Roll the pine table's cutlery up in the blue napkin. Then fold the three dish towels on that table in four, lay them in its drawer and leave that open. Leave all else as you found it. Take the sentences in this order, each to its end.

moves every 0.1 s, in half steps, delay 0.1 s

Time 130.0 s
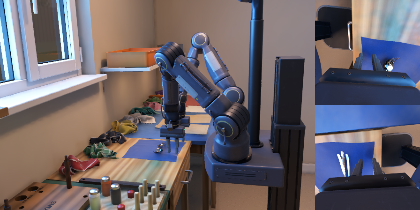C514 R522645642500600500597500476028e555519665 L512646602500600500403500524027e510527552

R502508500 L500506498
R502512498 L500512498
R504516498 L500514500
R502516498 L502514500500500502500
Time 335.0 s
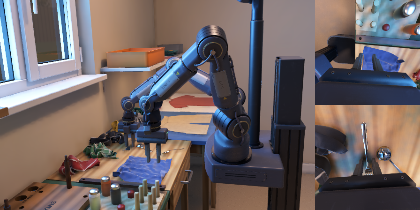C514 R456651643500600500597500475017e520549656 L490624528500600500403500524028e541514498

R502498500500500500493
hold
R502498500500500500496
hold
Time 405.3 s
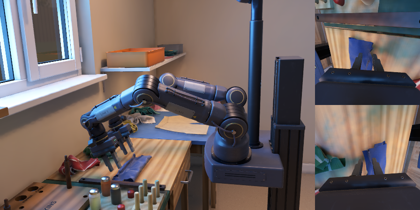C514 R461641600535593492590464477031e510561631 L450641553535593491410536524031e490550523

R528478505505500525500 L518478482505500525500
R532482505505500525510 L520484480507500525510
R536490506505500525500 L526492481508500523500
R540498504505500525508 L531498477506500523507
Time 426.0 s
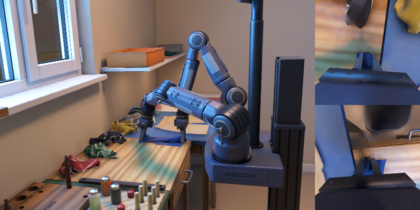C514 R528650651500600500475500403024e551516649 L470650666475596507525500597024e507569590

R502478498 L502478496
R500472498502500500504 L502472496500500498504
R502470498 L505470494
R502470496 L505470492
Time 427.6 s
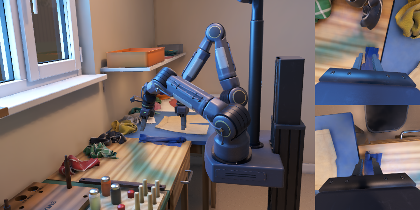C514 R529632652500600501475501403028e572508650 L473633658475597506516498599028e506554582

L501492488502494498500
L501484476502488496500e488490479
L498476462505478494500
L495470453505472492500
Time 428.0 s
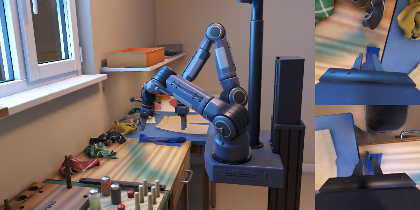C514 R529632652500600500475501403028e572508650 L473631655477597506510496599028e504552577

L497468449505470490500
L497472449505470490500
L497474449503470490500
L498478447503468490500
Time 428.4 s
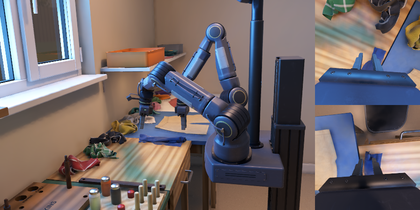C514 R529632652500600500475501403028e572508650 L472625645482598505487492599028e502545568

L497484449503470492500
L497488449503470492500
L498492447503468492500
L496494447503468492500
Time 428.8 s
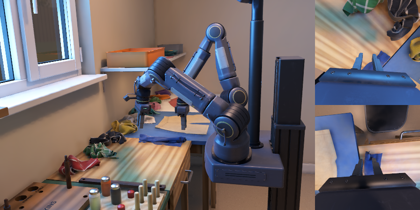C514 R529632652500600500475501403028e572508650 L471622634487599504464492593028e502540559

L497496449501470494500
L497496449501470494500
L497496449501470494500
L497496449501468492500
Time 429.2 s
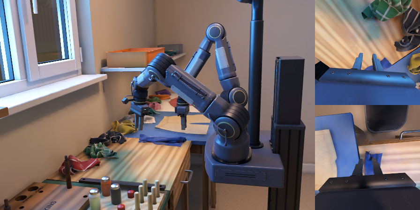C514 R529632652500600500475501403028e572508650 L470621623491600502443493582028e502536552

L499496450501468494500
L499496450501470494500
L497498451501470494500
L497498449499468494500
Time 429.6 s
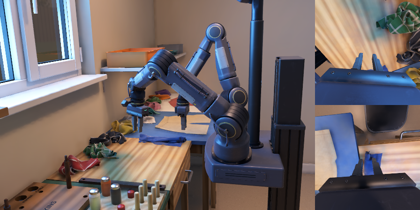C514 R529632652500600501475501403028e572508650 L469621612495600502425496566028e503533544

L497498449499470494500
L499498452500470496500
L498498460500476496500
L499498472498482498500
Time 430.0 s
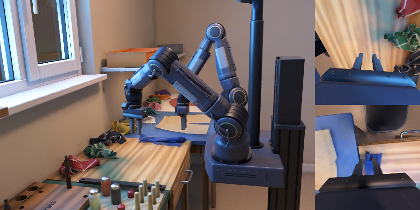C514 R529632652500600501475501403028e572508650 L468621602499600501411499546028e504530538

L502500484e497502490
L502498496500498500500
hold
hold
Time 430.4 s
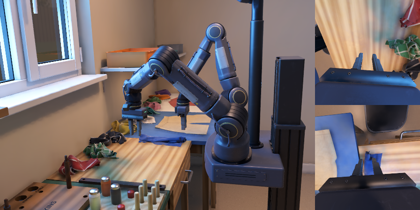C514 R529632652500600501475501403028e572508650 L468621599500600500409500541028e504530537

hold
hold
L503498508500506500500
L504500521500514502503
L506500533502524504500
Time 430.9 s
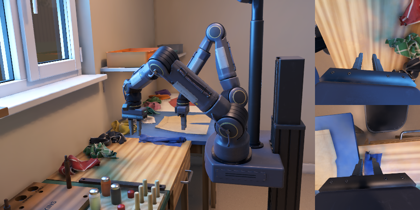C514 R529632652500600501475501403028e572508650 L468621601499600500411499546028e503531538

L507500543501530506500
R500500500 L507500549501532508500
R500502500 L507500549499532506500
L507500549499532506500
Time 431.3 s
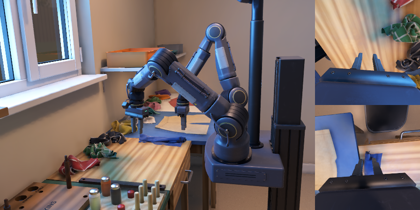C514 R529632652500600501475501403028e572508650 L469621612495600501424496565031e502533545

R502502498 L507502549499532506505
R502502498498500500500 L505502551499532508500
R502502500498500500503 L505504551499534508500
R502502500 L505504551499532506500
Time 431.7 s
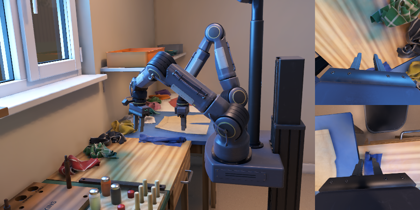C514 R529633652501600500475500403028e571508650 L470622623491600502443493582036e501537553

R502504498 L505504551499532506504
R502504498 L505504551499532506500
R502504500 L506504551497532506503
R500504500 L505506549497532508500
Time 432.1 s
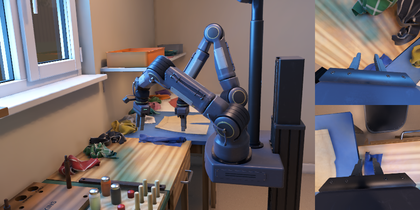C514 R529634652501600500475500403031e570508650 L471623635487599503465493593043e501541561

R500504500 L503510549497532508503
R500504500 L503514551497532508500
R500506500500500500503 L503518551497532508503
R500508500 L503520551497530508500
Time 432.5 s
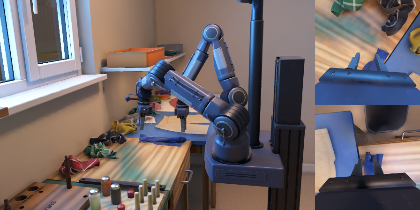C514 R529635653501600499476500403031e568509650 L472627646483598504489494599049e503547571

R500510498500500500504 L502524553497532506504
R500512500 L502530555495532506500
R500516500 L500538556495530508504
R500522500 L498548554495526506500
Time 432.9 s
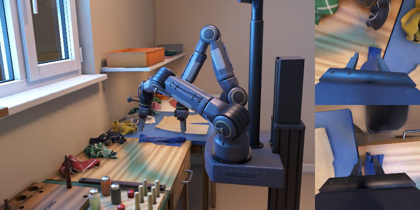C514 R529639653501600499475500403035e564510650 L472634658479598505513498599057e505557582

R500526498502500502503 L497552550498522504500
R500526498 L496548536500514502500
R500522498500500500500 L498538520500508502500
R500512498 L499520508
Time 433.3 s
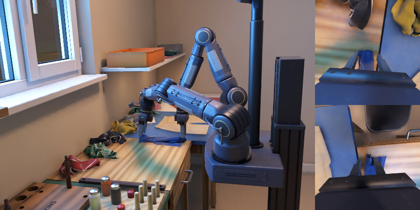C514 R528644653500600500476500403038e557513650 L471644667478598505525500597057e508569591

hold
hold
hold
hold
hold
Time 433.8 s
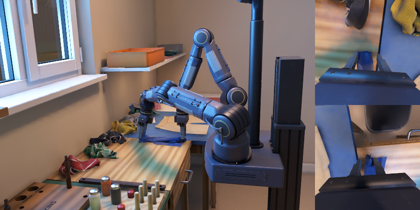C514 R528645653500600500476500403038e557513650 L471645667478597506525500597057e509570592

R500498498
hold
R500498498
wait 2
R500504498 L500502498
R500512498500500500497 L500510496500500500496
R502520496 L501518494
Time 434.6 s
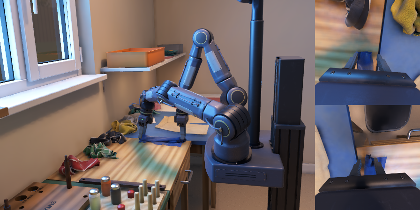C514 R528646653500600500475500403038e555514650 L471646667478597506525500597057e509570592

R502524496 L501520494500500500495
R502520496502500500500 L501516494
R500514496 L500512496
hold
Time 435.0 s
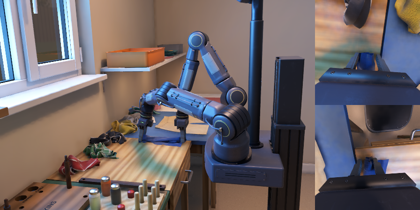C514 R528651653500600500476500403035e549517650 L470650666478597505525500597052e508572591

hold
hold
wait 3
R502500498 L500500496
hold
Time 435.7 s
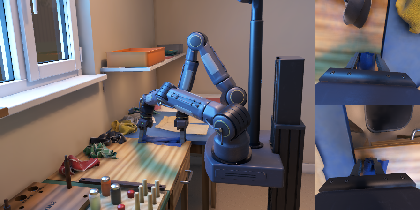C514 R528651653500600500475500403035e549517650 L470650666478597505525500597052e508572591

R500500498 L500500498
R500500498500500502496 L502500498500500500494
L502500498
R502500498
